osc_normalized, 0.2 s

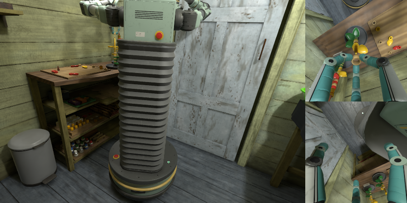R 239 -138 1171, 0 0 -100, 0 100 0, 142, tips 0 -82 147, 71 41 147, -71 41 147. L 518 365 1120, 0 0 -100, -91 42 1, 21, tips 0 18 147, 15 -9 146, -17 -10 146. Base. Camera -997 -95 1117, 92 5 -39, 8 -100 6

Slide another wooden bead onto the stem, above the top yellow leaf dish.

[0.000, 0.000, 0.000, 0.000, 0.000, 0.000, -1.00, 0.000, 0.000, 0.000, 0.000, 0.000, 0.000, 0.000, 0.000, 0.000, 0.003, -0.001, -0.123, -0.007, -0.003, 0.001, 0.91, 0.000, 0.000, 0.000, 0.000, 0.000, 0.000, 0.000, 0.000, 0.000, 0.000, 0.000, 0.000]
